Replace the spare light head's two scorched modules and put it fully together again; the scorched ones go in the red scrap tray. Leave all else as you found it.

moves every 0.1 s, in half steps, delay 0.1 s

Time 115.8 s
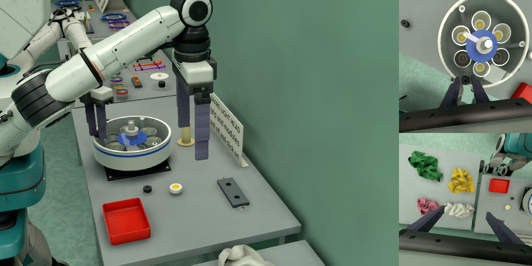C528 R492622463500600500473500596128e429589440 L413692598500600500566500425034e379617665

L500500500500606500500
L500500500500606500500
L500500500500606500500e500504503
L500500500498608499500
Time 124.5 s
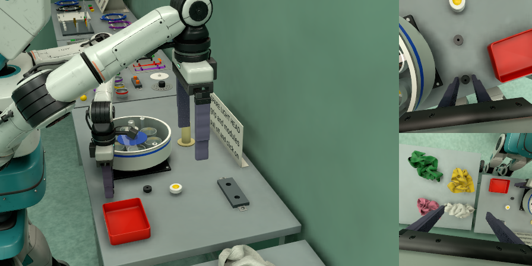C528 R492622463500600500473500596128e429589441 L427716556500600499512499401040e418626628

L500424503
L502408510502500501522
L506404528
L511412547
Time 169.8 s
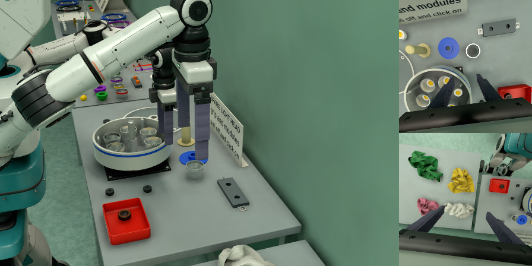C528 R492622463500600500473500596128e429589441 L475688584499600500531500405068e416620630

L598546484
L574558488
L546566494
L523554498
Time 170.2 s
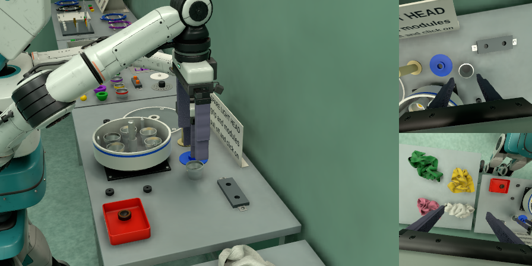C528 R492622463500600500473500596128e429589441 L491699581499600500531500405068e424629613

L507536501
L503518503
L502508501
hold
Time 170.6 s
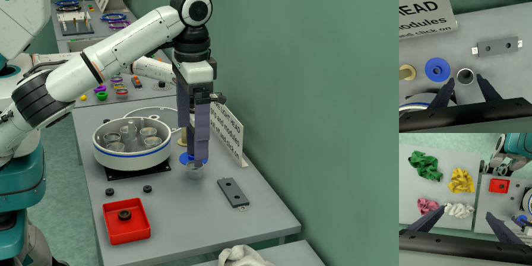C528 R492622463500600500473500596128e429589441 L492704581500600500530500405068e424632613

L500502500
hold
L500500500
hold
L500508500499498502500
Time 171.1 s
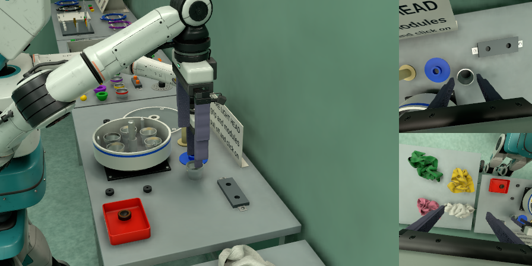C528 R492622463500600500473500596128e429589441 L492705581500600501531500405068e424632613

L500518500
L500528497
L501534498
L500528500
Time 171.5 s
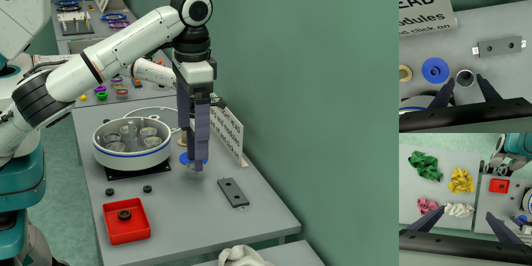C528 R492622463500600500473500596128e429589441 L492710581499600500531500405068e424635612

L500518500
L500510500
hold
hold
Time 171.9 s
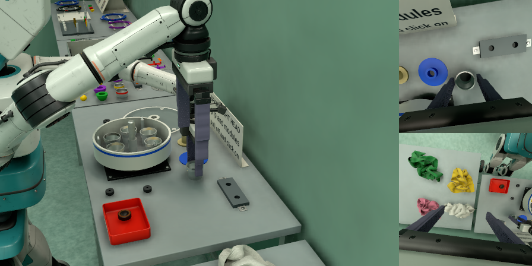C528 R492622463500600500473500596128e429589441 L492713581500600500531500405068e424636612

L500500500500500500486
hold
hold
L500502500
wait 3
L499502502500500500495
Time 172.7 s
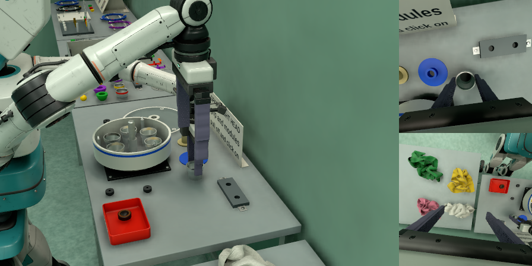C528 R492622463500600500473500596128e429589441 L492713581500600500531500405057e424636612

hold
hold
L500492500
L500480500
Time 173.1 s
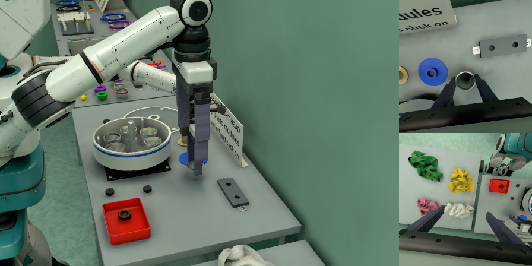C528 R492622463500600500473500596128e429589441 L492712581500600500531500405057e424636612

L497458500
L494442501
L485424503
L471414504
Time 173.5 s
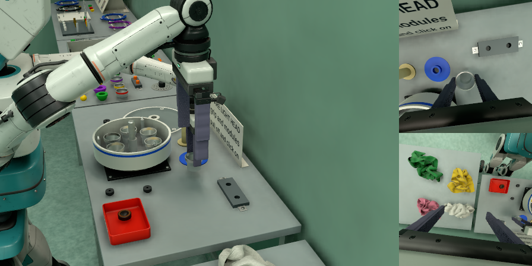C528 R492622463500600500473500596128e429589441 L490700581500600500531500405057e423629615

L455414508
L440422511e470446556
L425438514
L412454516
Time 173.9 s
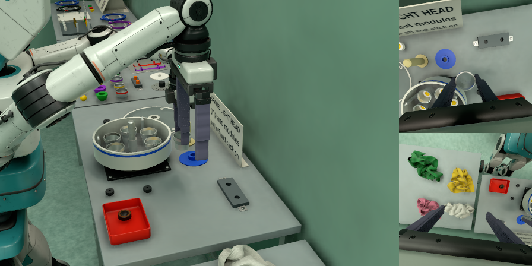C528 R492622463500600500473500596128e429589441 L478683584501600500531500405057e417618628

L405472516
L402490516
L402506516
L408516515
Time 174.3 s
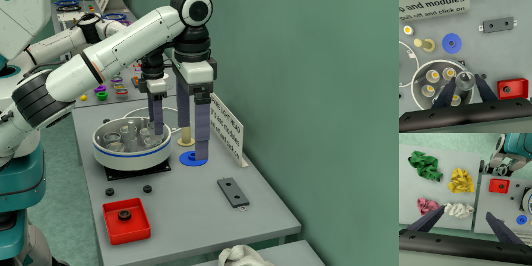C528 R492622463500600500473500596128e429589441 L457680588501600500531500405057e406615643

L429524512
L450534508
L473546504
L492550501
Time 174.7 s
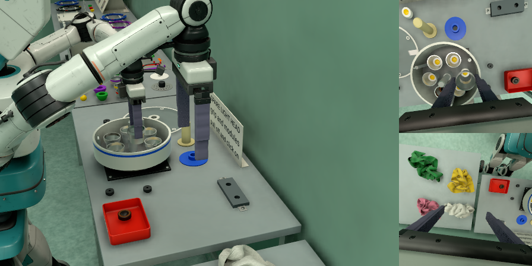C528 R492622463500600500473500596128e429589441 L445687590500600500531500405057e401618650

L500540500
L503524500e503506500
L501512498e500498500
L500504500
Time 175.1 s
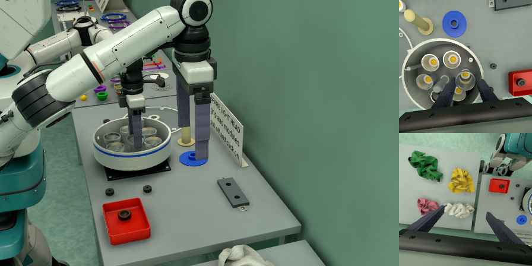C528 R492622463500600500473500596128e429589441 L445693590500600500531500405057e401620650

L500502500
hold
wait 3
L500508500500502500500
L500518503
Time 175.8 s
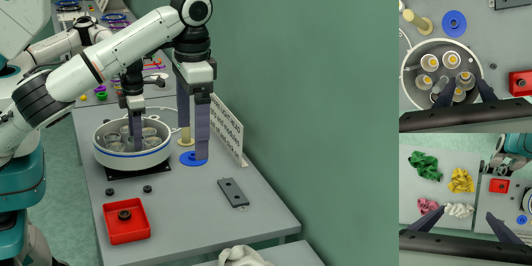C528 R492622463500600500473500596128e429589441 L445694590500600500531500405057e401620650

L500524503
L500526500
L498526499
L500522500
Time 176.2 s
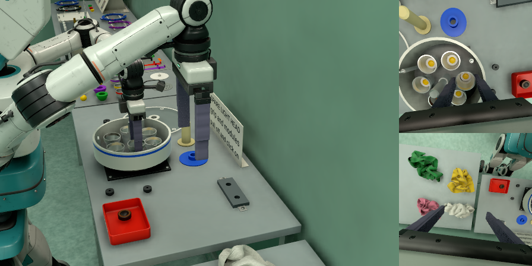C528 R492622463500600500473500596128e429589441 L445699590499600500531500405057e402623650

L500518500
L500514500
hold
hold
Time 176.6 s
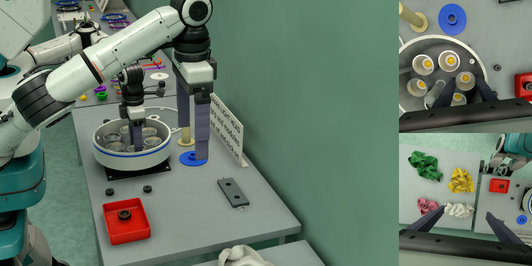C528 R492622463500600500473500596128e429589441 L445703590500600500531500405057e402624651

hold
L500500500500500500510
hold
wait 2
L500494500
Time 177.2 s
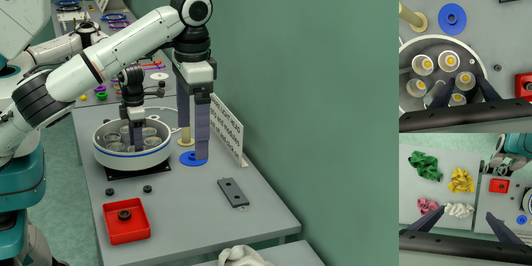C528 R492622463500600500473500596128e429589441 L445703590500600500531500405067e402624651

L500482500
L500464500
L500448500
L491446498500496500500
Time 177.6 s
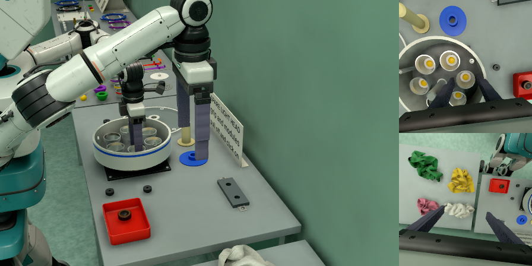C528 R492622463500600500473500596128e429589441 L445697590500600500531500405067e401621651

L472454493500488500500
L448466491500476500500
L424474495500460500500e466474519
L416482512500446500500e452478531
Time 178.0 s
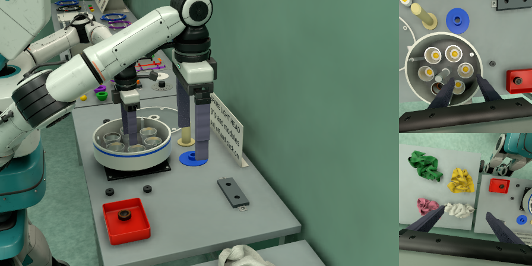C528 R492622463500600500473500596128e429589441 L437688588500600500543499410067e396616654

L423490535500440500500e438492542
L444502560499436502500e425504548
L467512582500434503500
L487522582500438503500
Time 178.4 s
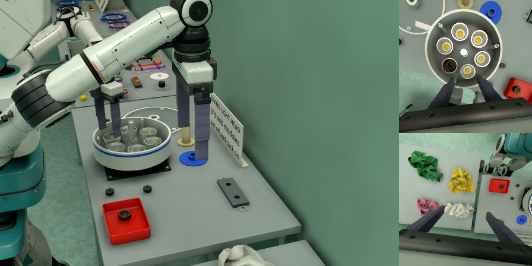C528 R492622463500600500473500596128e429589441 L422687598501600500579499439067e380616664

L498532566500444503500
L504532542502454501500
L503526518502470501500
L500518503500484500500
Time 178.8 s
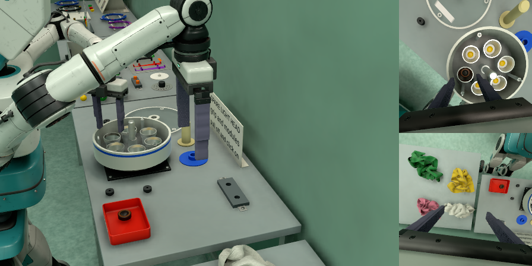C528 R492622463500600500473500596128e429589441 L422693611500600500597500474067e373621668

hold
L500502500
hold
hold
L500510500
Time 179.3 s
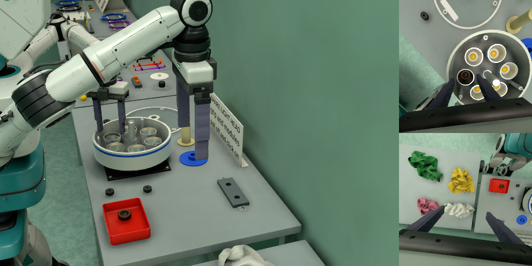C528 R492622463500600500473500596128e429589441 L422695611500600500598500479067e373621668

L500520500502500501500
L500528500
L501532498
L500528500
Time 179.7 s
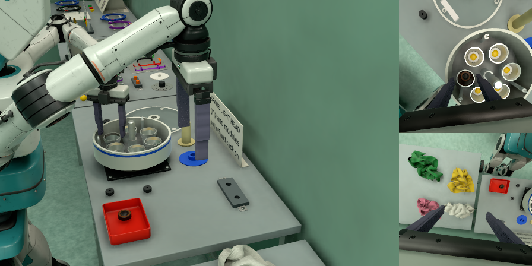C528 R492622463500600500473500596128e429589441 L422699611499600500598501479067e375624668

L500518500
L500508500
L500502500
hold
